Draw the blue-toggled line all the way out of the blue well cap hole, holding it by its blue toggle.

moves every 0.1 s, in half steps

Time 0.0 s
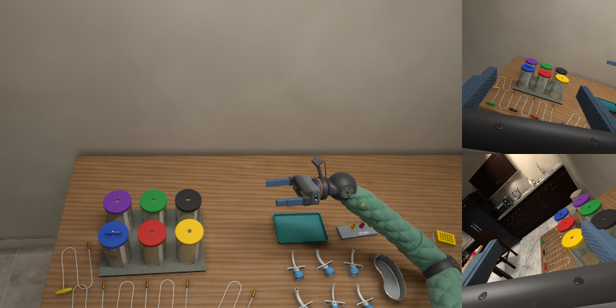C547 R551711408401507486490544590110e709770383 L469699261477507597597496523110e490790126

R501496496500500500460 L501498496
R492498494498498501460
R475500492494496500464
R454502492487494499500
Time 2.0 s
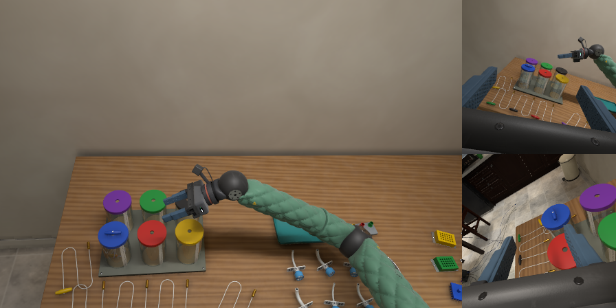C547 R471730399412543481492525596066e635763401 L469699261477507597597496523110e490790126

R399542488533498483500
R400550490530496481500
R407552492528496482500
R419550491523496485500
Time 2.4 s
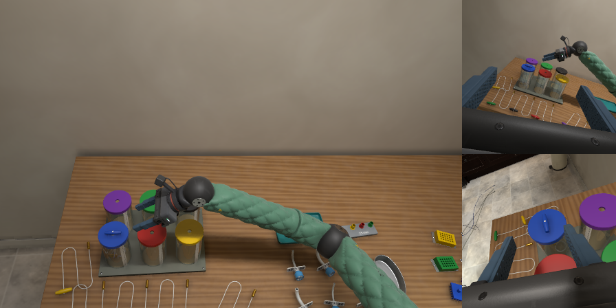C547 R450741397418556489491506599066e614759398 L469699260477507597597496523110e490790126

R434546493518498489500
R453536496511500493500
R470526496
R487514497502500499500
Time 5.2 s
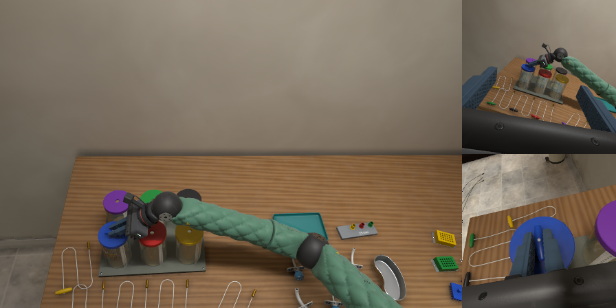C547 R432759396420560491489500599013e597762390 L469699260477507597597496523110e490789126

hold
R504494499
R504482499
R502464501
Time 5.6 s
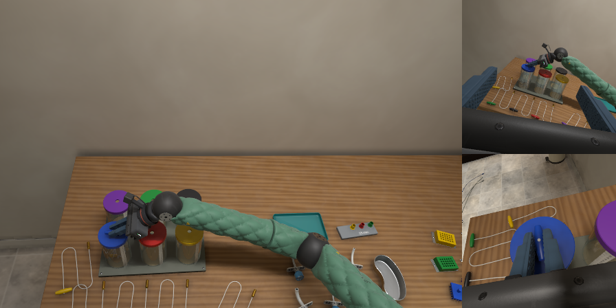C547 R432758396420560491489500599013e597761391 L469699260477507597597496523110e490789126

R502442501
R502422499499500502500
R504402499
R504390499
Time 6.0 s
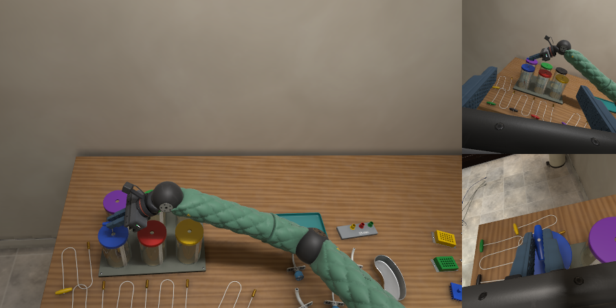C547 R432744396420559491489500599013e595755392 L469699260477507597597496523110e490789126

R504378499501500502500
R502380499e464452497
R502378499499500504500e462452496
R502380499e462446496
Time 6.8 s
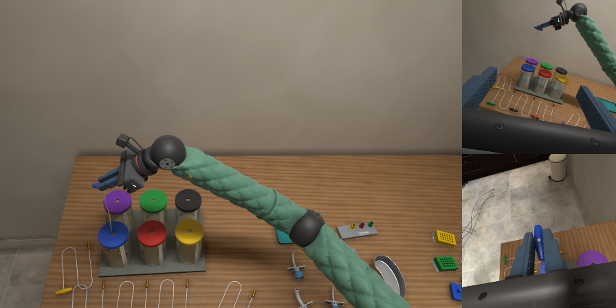C547 R432696396418557491488500599013e584732394 L469699260477507597597496523110e490789126

R504378499499500504500
R504378501
R504380501
R504380499501502502500
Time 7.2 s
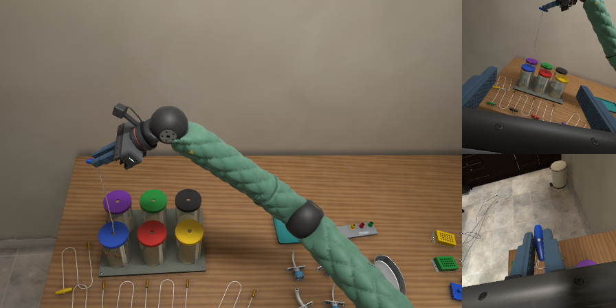C547 R432672396417555490488500599013e579717392 L469699260477507597597496523110e490789126

R504386499501502504500
R504388501
R504400501
R504410499499500502500
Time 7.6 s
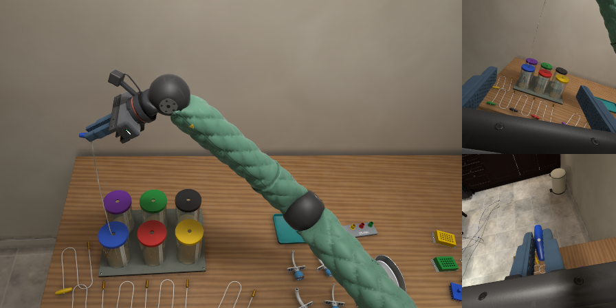C547 R432650396416554491489500599013e574702389 L469699260477507597597496523110e490789126

R504420499e467452472
R504428501
R504436499501500502500
R504438501
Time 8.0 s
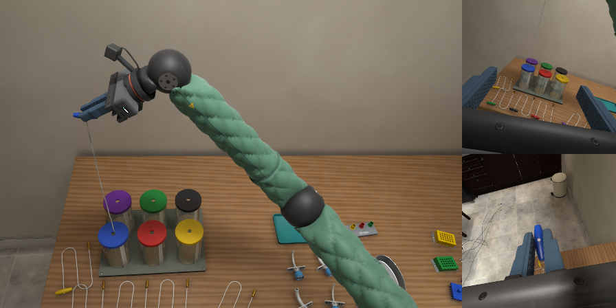C547 R432636396416553490489500599013e570692385 L469699260477507597597496523110e490789126

R504442501501500502500
R504442499501500502500
R504444499
R504446501
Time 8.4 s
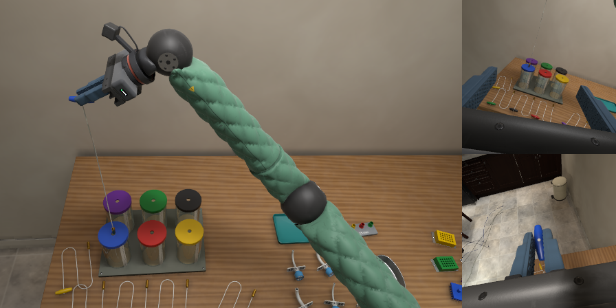C547 R432625396415552490488500599013e568683382 L469699260477507597597496523110e490789126

R506448500501500502500
R506454500
R504462501
R504472501
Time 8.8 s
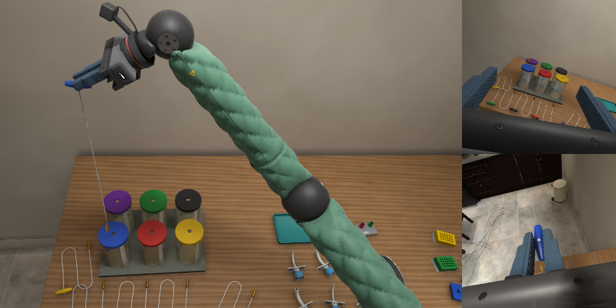C547 R432616396415552490488500599013e567675379 L469699260477507597597496523110e490789126

hold
hold
hold
hold
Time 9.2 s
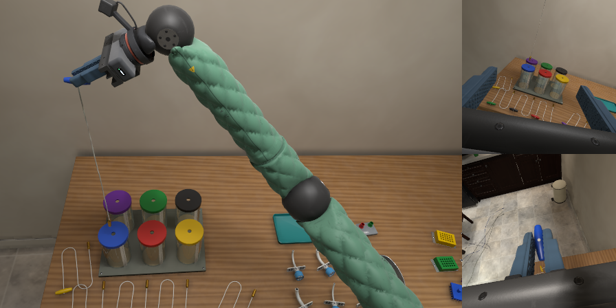C547 R432614396415552490489500599013e566674378 L469699260477507597597496523110e490789126

hold
R506496500
hold
hold
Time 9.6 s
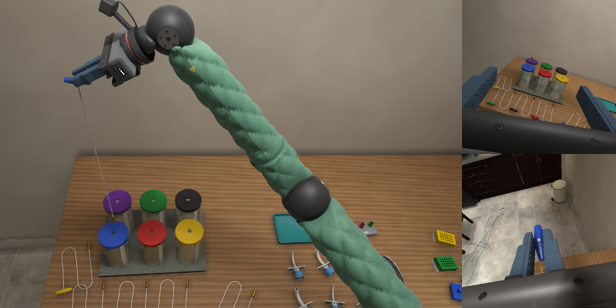C547 R433614396415552490489500599013e567674378 L469699260477507597597496523110e490789126

hold
hold
hold
R522498504498502501500
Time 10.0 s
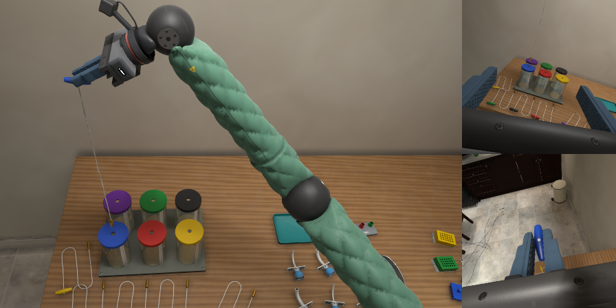C547 R433614396415552490488500599013e566674378 L469699260477507597597496523110e490789126

R538498508498506501500
R552498515500506500500
R556496514500506500500
R562496514500508500500
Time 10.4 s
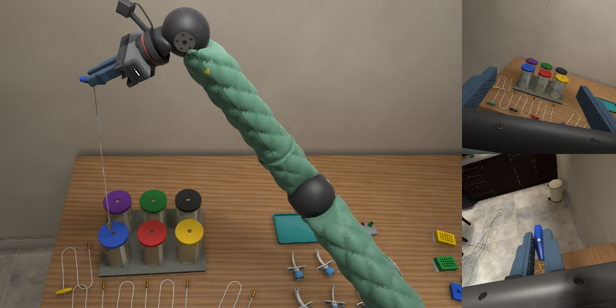C547 R441614398415552494493500600013e572678384 L469699260477507597597496523110e490789126

R566496515498508499500
R578498518498510499500e531524529
R589498521499512498500
R602498524499514498500
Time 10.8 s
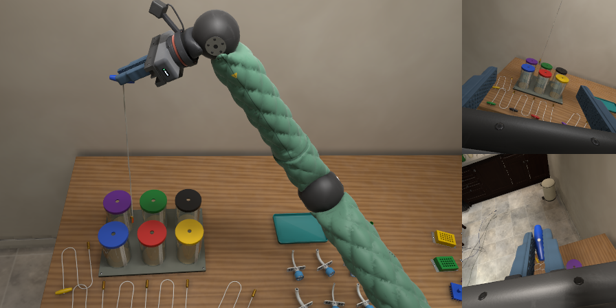C547 R455614402415552500500501600013e582683391 L469699260477507597597496523110e490789126

R613496527499514498500
R618498528497514497500
R617500526499514496500
R614504523499514496500
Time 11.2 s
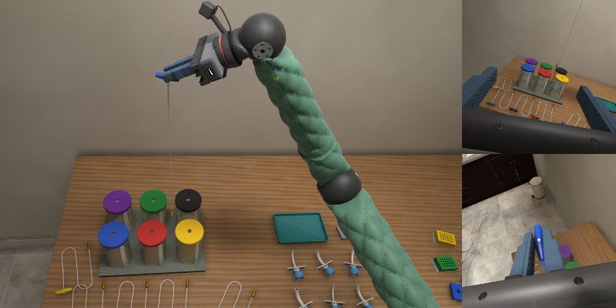C547 R478614408416553509511501599013e598687400 L469698260477507597597496523110e490789126

R615512520499516498500
R613524519497516497500
R609534518499516496500
R602546516499514496500
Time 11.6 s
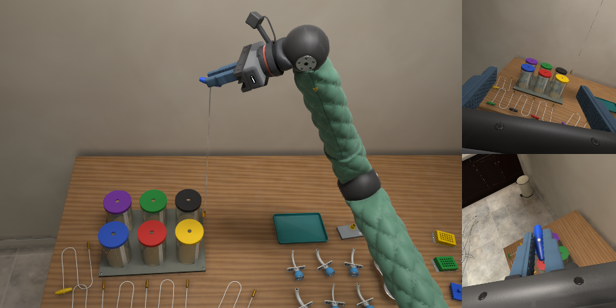C547 R501619412418555518522502597013e616693407 L469698260477507597597496523110e490789126

R597560513499516498500
R588572509498516499500e586560520
R578580505497516497500e583562515
R569590504499514496500
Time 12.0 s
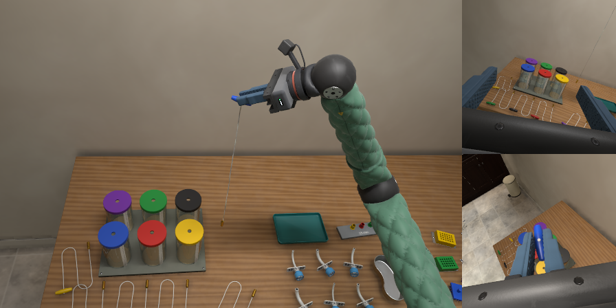C547 R519634415421556527534503594013e636704412 L470698261477507597597496523110e490789126

R563594501499514496500
R556600499499516496500
R549600499499516496500
R544606502499516496500
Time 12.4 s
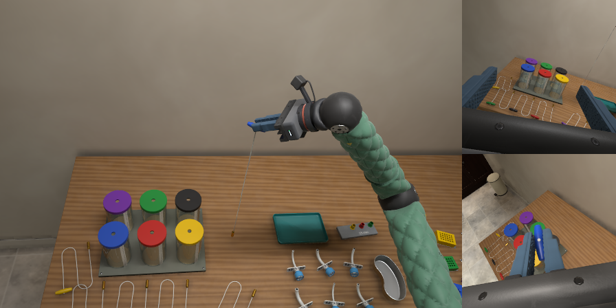C547 R531655416426557535544502590013e657714413 L470698261477507597597496523110e490789126

R538604508498516499500
R527606515498516499500
R522608521499516498500
R516608527499516496500
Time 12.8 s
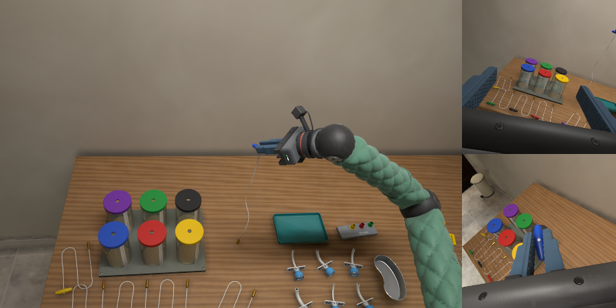C547 R537677419431558543554502584013e676719410 L470698261477507597597496523110e490789126

R510606530499514496500
R505606534499514498500
R504606536499516498500
R502604539499516498500
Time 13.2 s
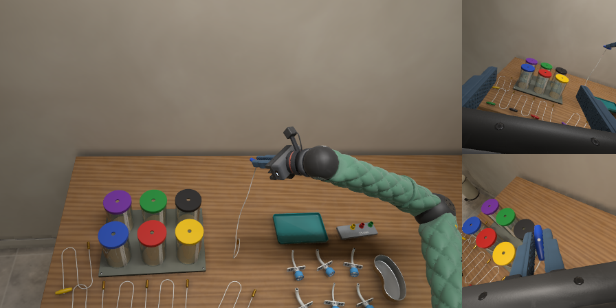C547 R538700427437560549563502578013e686721407 L469698261477507597597496523110e490789126

R500604539499516498500e509514495
R499602540499516498500e501516498
R499604542499516498500
R499604542499516498500
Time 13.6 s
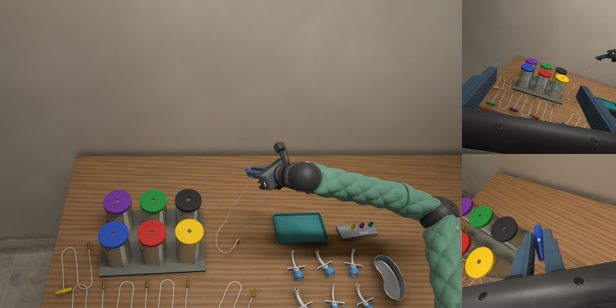C547 R538722436444561556571501570013e690723406 L469698261477507597597496523110e490790126

R501602541499516498500
R500602539499514498500
R500602539499512498500
R498600538
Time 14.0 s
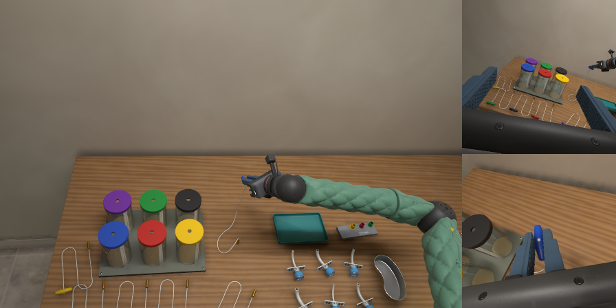C547 R538744445451562561578501563013e690728406 L469698261477507597597496523110e490790126

R498598538
R499594535
R500584531e489524499
R502578529
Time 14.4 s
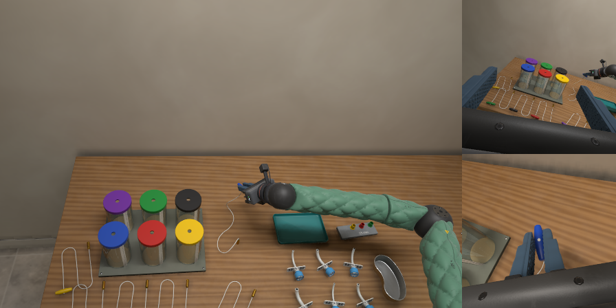C547 R537764453451563561578501562013e689733405 L469698261477507597597496523110e490790126

R501564525
R501552518
R501540512
R502518506
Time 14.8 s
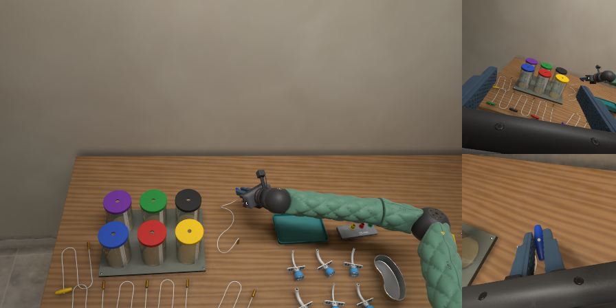C547 R537776458451562561578501562013e689736404 L469698261477507597597496523110e490790126

hold
hold
hold
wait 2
R497494497
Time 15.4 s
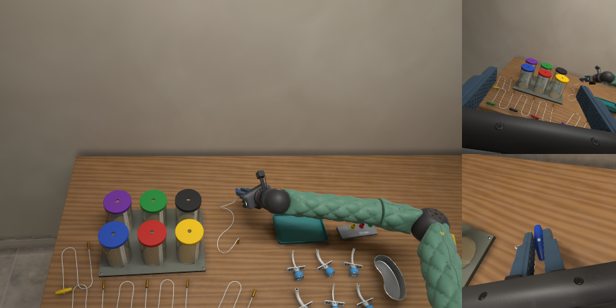C547 R537777458451562561578501562013e689736404 L469698261477507597597496523110e490790126

R496494495
hold
hold
hold
R501506504
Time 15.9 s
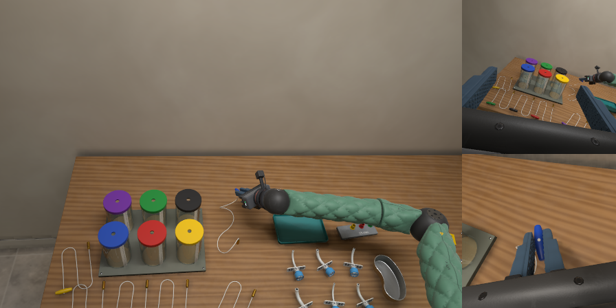C547 R536777458451562561578501562013e688736404 L469698261477507597597496523110e490790126

R501520510
R501536518
R503546526
R505560532
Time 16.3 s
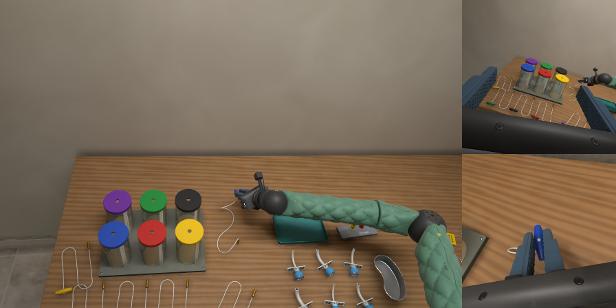C547 R536784462451563561578501562013e687739404 L469698261477507597597496523110e490790126

R505568534
R503562526e477528500
R501544518502502499500
R502526508
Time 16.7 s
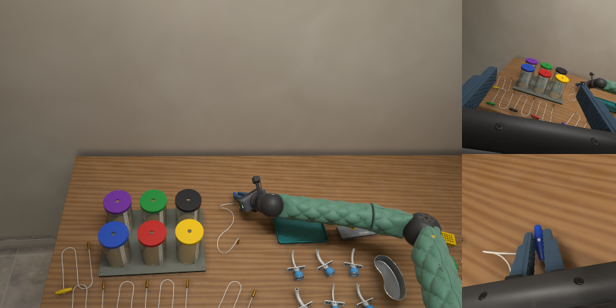C547 R537797468451562561579500562013e685743404 L469699261477507597597496523110e490790126

R502520501
R502510499
R499506498500500500523
hold
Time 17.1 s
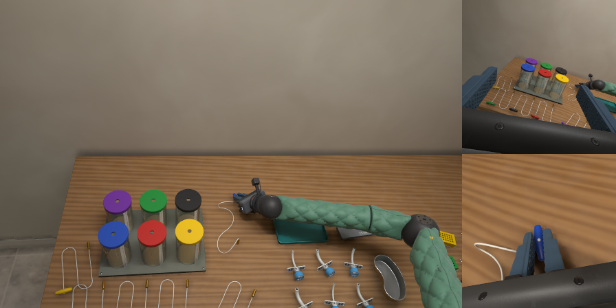C547 R537800469452562562579500561013e685745404 L470698261477507597597496523110e490790126

hold
hold
hold
hold
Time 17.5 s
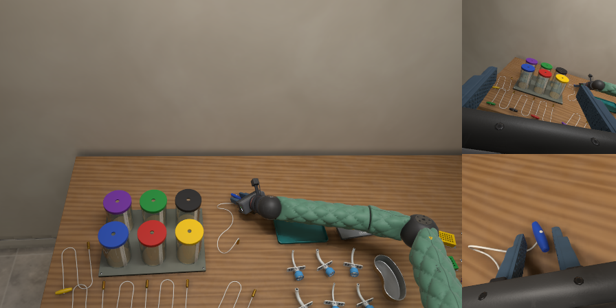C547 R537801468452562562579500561036e684745404 L469699261477507597597496523110e490790126

R501492498
R501482498
R503468495500500500515
R506450492
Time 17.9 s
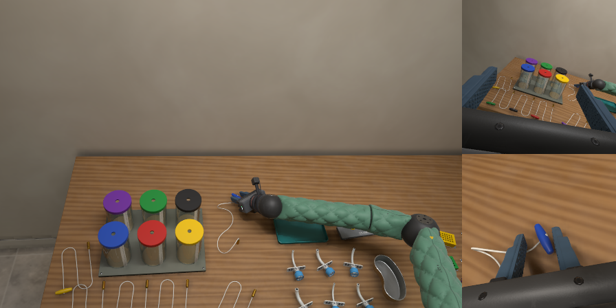C547 R537798468452562562579500561036e685744404 L469698261477507597597496523110e490790126

R509436487500498500530
R516422481
R521414471500500500514
R526412466
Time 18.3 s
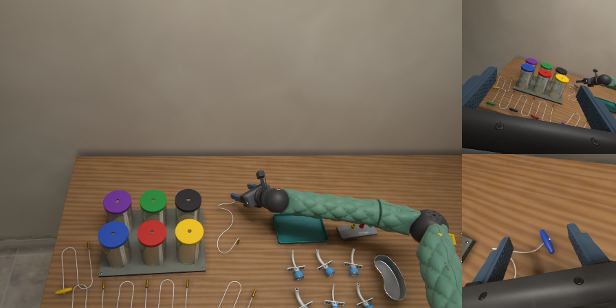C547 R540784465452562561579500562080e690737404 L469698261477507597597496523110e490790126

R526416466500500500515
R524426468
R521440471500500500514
R515456477
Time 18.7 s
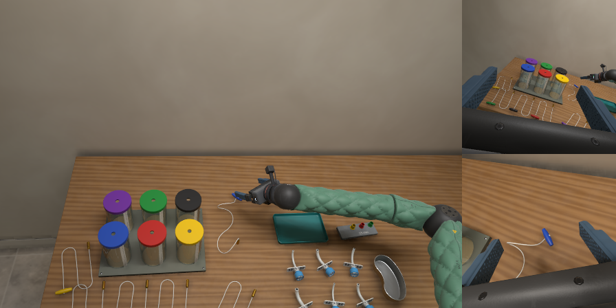C547 R545770458452562562579500562110e696729403 L470698261477507597597496523110e490790126

R512466482
hold
R503492495
hold
